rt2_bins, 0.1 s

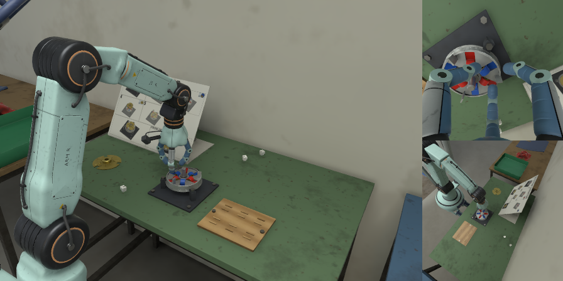R 406 -17 929, 6 9 -99, 88 46 9, 40, tips 0 -29 146, 24 14 147, -24 14 147. Base. Camera -375 -585 1523, 78 43 -47, 49 -87 2

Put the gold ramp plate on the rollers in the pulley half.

0 128 136 130 126 114 130 176 128 128 128 128 128 128 128 128 128 128 128 128
